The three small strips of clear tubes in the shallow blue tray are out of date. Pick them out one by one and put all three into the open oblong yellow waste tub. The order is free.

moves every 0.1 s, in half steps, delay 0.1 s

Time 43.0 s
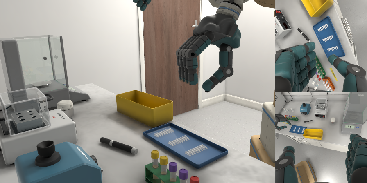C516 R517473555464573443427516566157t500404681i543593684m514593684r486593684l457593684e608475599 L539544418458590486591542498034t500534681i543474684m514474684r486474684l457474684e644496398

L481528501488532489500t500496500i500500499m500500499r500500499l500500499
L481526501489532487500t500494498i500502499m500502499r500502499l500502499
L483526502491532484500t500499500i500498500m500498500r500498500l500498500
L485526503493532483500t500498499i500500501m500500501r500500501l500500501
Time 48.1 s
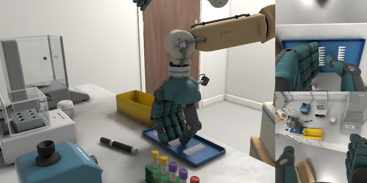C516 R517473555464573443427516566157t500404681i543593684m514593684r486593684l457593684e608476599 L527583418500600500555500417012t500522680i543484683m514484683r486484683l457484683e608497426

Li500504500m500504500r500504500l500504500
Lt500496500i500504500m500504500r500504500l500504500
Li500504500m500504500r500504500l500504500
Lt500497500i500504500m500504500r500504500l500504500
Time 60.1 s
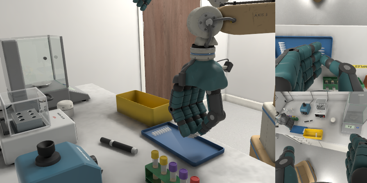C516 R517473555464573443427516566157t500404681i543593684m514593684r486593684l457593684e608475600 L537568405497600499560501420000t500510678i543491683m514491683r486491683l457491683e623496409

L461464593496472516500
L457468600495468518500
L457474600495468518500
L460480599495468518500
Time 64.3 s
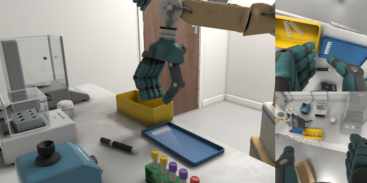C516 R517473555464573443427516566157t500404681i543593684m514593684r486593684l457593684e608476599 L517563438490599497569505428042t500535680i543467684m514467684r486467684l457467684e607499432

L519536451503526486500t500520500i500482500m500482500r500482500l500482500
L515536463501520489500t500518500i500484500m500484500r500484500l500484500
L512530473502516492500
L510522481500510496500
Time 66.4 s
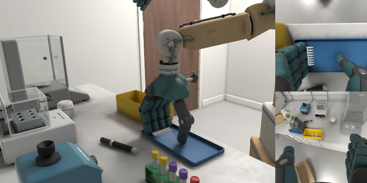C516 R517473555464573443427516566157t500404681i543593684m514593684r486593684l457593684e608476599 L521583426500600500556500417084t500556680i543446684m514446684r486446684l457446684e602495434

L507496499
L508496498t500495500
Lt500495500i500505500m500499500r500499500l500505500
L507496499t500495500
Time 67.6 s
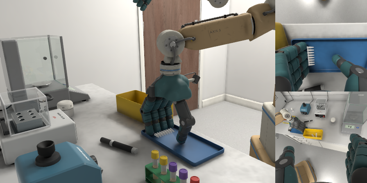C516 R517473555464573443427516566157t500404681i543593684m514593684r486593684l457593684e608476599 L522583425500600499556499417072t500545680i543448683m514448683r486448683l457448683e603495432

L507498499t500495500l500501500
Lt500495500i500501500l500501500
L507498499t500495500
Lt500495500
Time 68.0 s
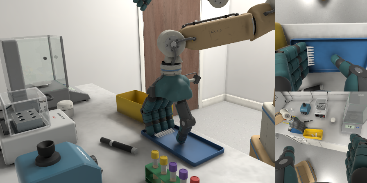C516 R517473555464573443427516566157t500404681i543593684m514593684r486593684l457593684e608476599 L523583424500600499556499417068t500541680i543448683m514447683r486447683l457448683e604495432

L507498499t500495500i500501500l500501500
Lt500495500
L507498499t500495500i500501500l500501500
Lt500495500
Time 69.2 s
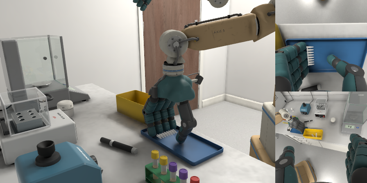C516 R517473555464573443427516566157t500404681i543593684m514593684r486593684l457593684e608476599 L524583422500600499556499417057t500530680i543447684m514447684r486447684l457447684e605496430

L506498501t500495500
L506498501t500495500
L504498500t500495500
L504498500t500495500i500501500l500501500
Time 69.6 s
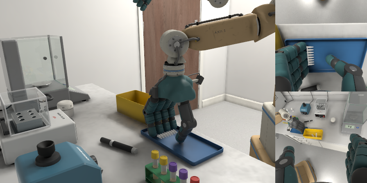C516 R517473555464573443427516566157t500404681i543593684m514593684r486593684l457593684e608476599 L525583421500600499556499417052t500526680i543447684m514447684r486447684l457447684e605496430

Lt500495500
Lt500495500
L505498503
Lt500495500
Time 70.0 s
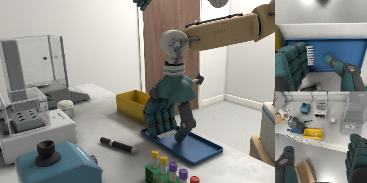C516 R517473555464573443427516566157t500404681i543593684m514593684r486593684l457593684e608476599 L525583421500600499556499417048t500521680i543447684m514447684r486447684l457447684e605496430

hold
L505494503t500496500
L504490502t500496500
L504482500t500496500
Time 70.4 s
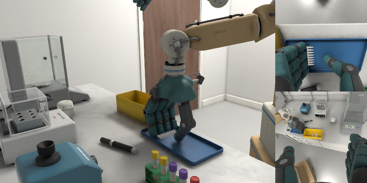C516 R517473555464573443427516566157t500404681i543593684m514593684r486593684l457593684e608476599 L525583421500600500556499417045t500518680i543447684m514447684r486447684l457447684e606496429

L504472502t500496500
L505462503t500496500
L504458502t500496500
L504460500t500496500i500501500
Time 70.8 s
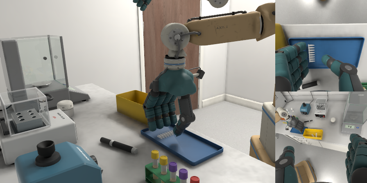C516 R518473555464573443427516566157t500404681i543593684m514593684r486593684l457593684e608476599 L525576421500600500556500417041t500514680i543447684m514447684r486447684l457447684e608497427

L504464500t500496498i500503500m500503500r500503500l500503500
L504476502t500499500i500502500m500502500r500502500l500502500
Lt500498501i500505500m500505500r500505500l500505500
Lt500499501i500505500m500505500r500505500l500505500
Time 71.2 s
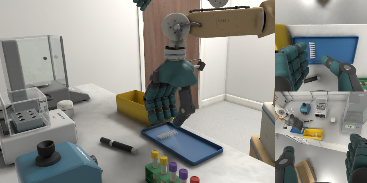C516 R517473555464573443427516566157t500404681i543593684m514593684r486593684l457593684e608476599 L525572421500600500556500417036t500512680i543449684m514449684r486449684l457449684e608496425

Li500505500m500505500r500505500l500505500
Li500505500m500505500r500505500l500505500
Li500505500m500505500r500505500l500505500
Li500505500m500505500r500505500l500505500
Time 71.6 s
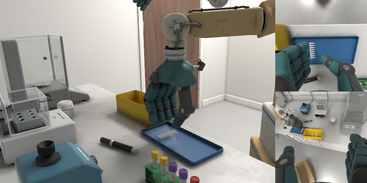C516 R517473555464573443427516566157t500404681i543593684m514593684r486593684l457593684e608476599 L525572421500600500556500417030t500511680i543455684m514455684r486455684l457455684e608496425

Li500505500m500505500r500505500l500505500
Li500505500m500505500r500505500l500505500
Li500505500m500505500r500505500l500505500
Li500505500m500505500r500505500l500505500
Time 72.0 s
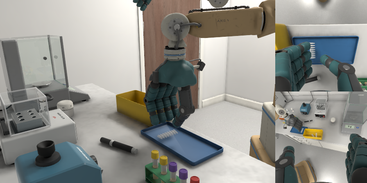C516 R517473555464573443427516566157t500404681i543593684m514593684r486593684l457593684e608476599 L525572421500600500556500417024t500511680i543461684m514461684r486461684l457461684e608496425

Li500506500m500506500r500506500l500506500
Li500506500m500506500r500506500l500506500
Li500506500m500506500r500506500l500506500
Li500506500m500506500r500506500l500506500
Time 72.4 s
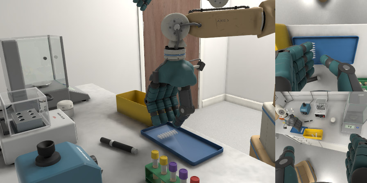C516 R517473555464573443427516566157t500404681i543593684m514593684r486593684l457593684e608476599 L525572421500600500556500417016t500511680i543469684m514469684r486469684l457469684e608496425

Li500506500m500506500r500506500l500506500
Li500506500m500506500r500506500l500506500
Li500506500m500506500r500506500l500506500
Li500505500m500505500r500505500l500505500
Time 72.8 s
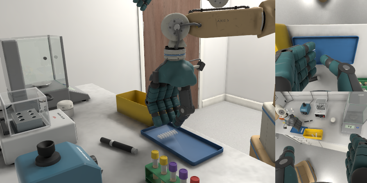C516 R517473555464573443427516566157t500404681i543593684m514593684r486593684l457593684e608476599 L525572421500600500556500417009t500511680i543476684m514476684r486476684l457476684e608496425

Li500505500m500505500r500505500l500505500
Li500505500m500505500r500505500l500505500
Li500505500m500505500r500505500l500505500
Lt500508500i500505500m500505500r500505500l500505500
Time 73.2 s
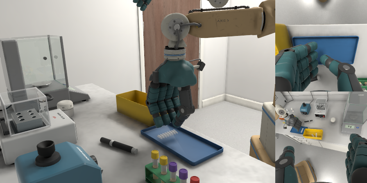C516 R517473555464573443427516566157t500404681i543593684m514593684r486593684l457593684e608476599 L525572421500600500556500417004t500511680i543481684m514481684r486481684l457481684e608496425

L501494503t500514500i500498500m500498500r500498500l500498500
L499496506t500518500i500492500m500492500r500492500l500492500
L496496512t500514500
L496496516
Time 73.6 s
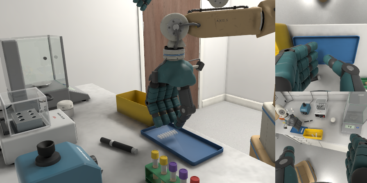C516 R517473555464573443427516566157t500404681i543593684m514593684r486593684l457593684e608476599 L524572422500600500556500417022t500525681i543476684m514476684r486476684l457476684e607496426

L492498519
L491500520500502500500
L489500521500504500500
L491502520
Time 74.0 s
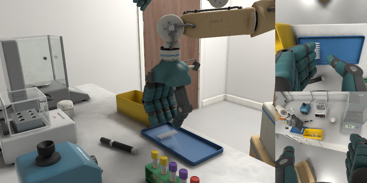C516 R517473555464573443427516566157t500404681i543593684m514593684r486593684l457593684e608476599 L521573426500600500555500416029t500529681i543474684m514474684r486474684l457474684e604495430

L496506516
L500506509
L503504504
L504500502
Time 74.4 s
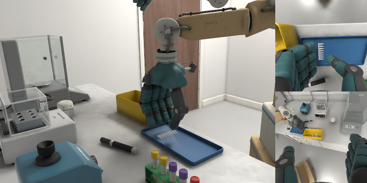C516 R517473555464573443427516566157t500404681i543593684m514593684r486593684l457593684e608476599 L520576428500600500554500416029t500529681i543474684m514474684r486474684l457474684e603495432

hold
L503496504
hold
hold
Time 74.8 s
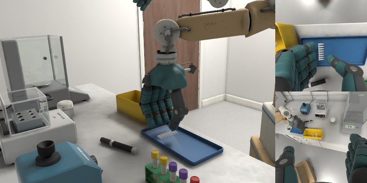C516 R517473555464573443427516566157t500404681i543593684m514593684r486593684l457593684e608476599 L520576429500600500554500416029t500529681i543474684m514474684r486474684l457474684e602495433

L504498500t500498500i500502500m500502500r500502500l500502500
L504502500t500496499i500502499m500502499r500502499l500502499
L506510501t500498500i500501500m500501500r500501500l500501500
L506516501
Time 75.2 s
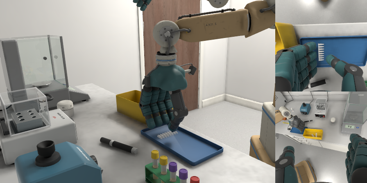C516 R517473555464573443427516566157t500404681i543593684m514593684r486593684l457593684e608476599 L520579428500600500554500416026t500527680i543476683m514476683r486476683l457476683e602495433

L506518501
L504514502501500503500
L504510502
L504508500
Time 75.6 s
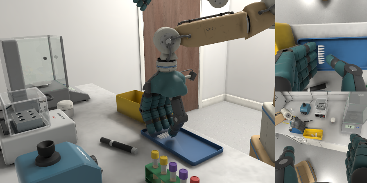C516 R517473555464573443427516566157t500404681i543593684m514593684r486593684l457593684e608476599 L520582428500600500554501416026t500527680i543475684m514475684r486475684l457475684e601494434

L506504501
L506500501
Lt500497500i500503500m500503500r500503500l500503500
Lt500495500i500505500m500505500r500505500l500505500
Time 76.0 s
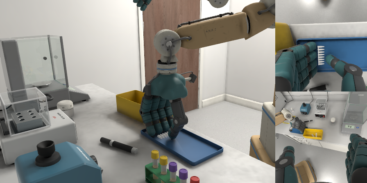C516 R518473555464573443427516566157t500404681i543593684m514593684r486593684l457593684e608476599 L520583428500600500554500416025t500527680i543476684m514476684r486476684l457476684e601494435

Li500505500m500505500r500505500l500505500
Lt500495500i500505500m500505500r500505500l500505500
Lt500495500i500505500m500505500r500505500l500505500
Li500505500m500505500r500505500l500505500
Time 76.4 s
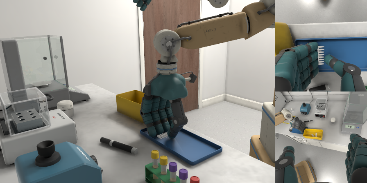C516 R517473555464573443427516566157t500404681i543593684m514593684r486593684l457593684e608476599 L520583428500600500554500416014t500522680i543482684m514482684r486482684l457482684e601494435

Lt500496500i500505500m500505500r500505500l500505500
Lt500496500i500505500m500505500r500505500l500505500
Lt500496500i500505500m500505500r500505500l500505500
Lt500496500i500505500m500505500r500505500l500505500
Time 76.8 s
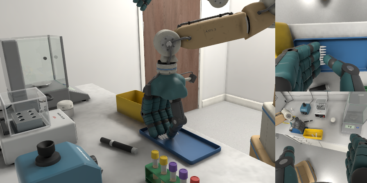C516 R517473555464573443427516566157t500404681i543593684m514593684r486593684l457593684e608476599 L520583428500600500554500416004t500518680i543489684m514489684r486489684l457489684e601494435

Lt500496500i500505500m500505500r500505500l500505500
Lt500496500
L505500503500500500500t500497499i500501499m500501499r500501499l500501499
Lt500491496i500503498m500502498r500502498l500503498
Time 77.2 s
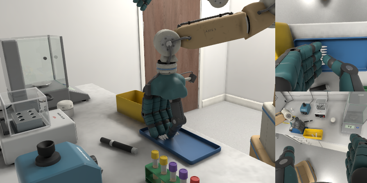C516 R518473555464573443427516566157t500404681i543593684m514593684r486593684l457593684e608476599 L520583428500600500554500416000t500518681i543491684m514491684r486491684l457491684e600494435

Lt500485493i500505497m500505497r500505497l500505497
Lt500485493
L507498504i500505498l500505498
L510498503m500504499r500504499
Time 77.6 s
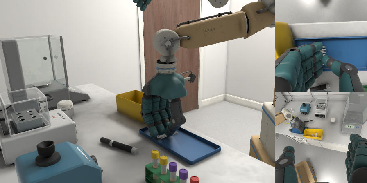C516 R517473555464573443427516566157t500404681i543593684m514593684r486593684l457593684e608475599 L519583428499600500554500416000t500514679i543494682m514494682r486494682l457494682e600494435

L509496500
L509488500
L509476500
L506462501
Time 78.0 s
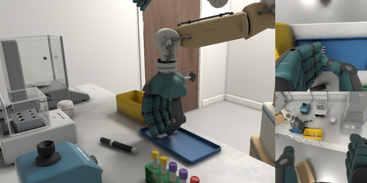C516 R517473555464573443427516566157t500404681i543593684m514593684r486593684l457593684e608476599 L520580428500600500554500416000t500513678i543493682m514493682r486493682l457493682e602495434

L505456503
L505458503
L505464503
L504476502
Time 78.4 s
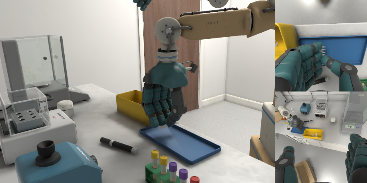C516 R518473555464573443427516566157t500404681i543593684m514593684r486593684l457593684e608476599 L520573428499600500554500416000t500513678i543493682m514493682r486493682l457493682e604495431

hold
hold
L502484508499498502500
L500470516500494504500
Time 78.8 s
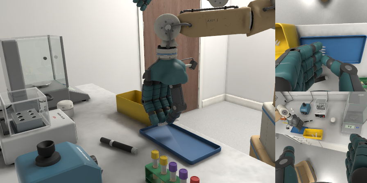C516 R517473555464573443427516566157t500404681i543593684m514593684r486593684l457593684e608476599 L520571429499600500555500417000t500513678i543493682m514493682r486493682l457493682e604495431

L496460528498486508500
L494456536496478512500
L491454550494472515500
L489456558495468518500
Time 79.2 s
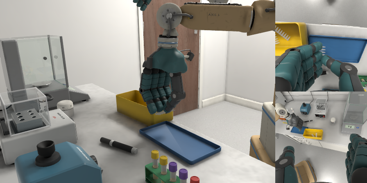C516 R518473555464573443427516566157t500404681i543593684m514593684r486593684l457593684e608476599 L518563436491600496566503425000t500513678i543493682m514493682r486493682l457493682e607499431

L488464564495468518500
L487472561495468518500
L486476563495466518500
L485480565495466518500
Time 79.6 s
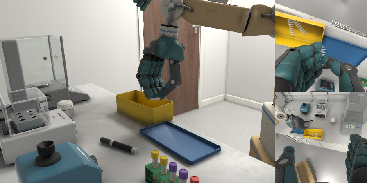C516 R517473555464573443427516566157t500404681i543593684m514593684r486593684l457593684e608476599 L514557451478597488584512447000t500513678i543493682m514493682r486493682l457493682e609504440

L484484568495468518500
L485490569495468518500
L486500568493470517500
L487510561494474515500
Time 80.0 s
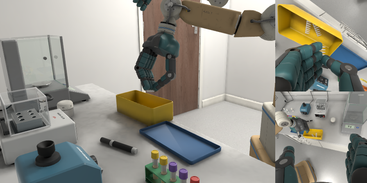C516 R517473555464573443427516566157t500404681i543593684m514593684r486593684l457593684e608476599 L510556463471593479591520465000t500513678i543493682m514493682r486493683l457493682e609507456

L490526547495480513500
L495542531497484510500
L499546515499492506500
L502540505
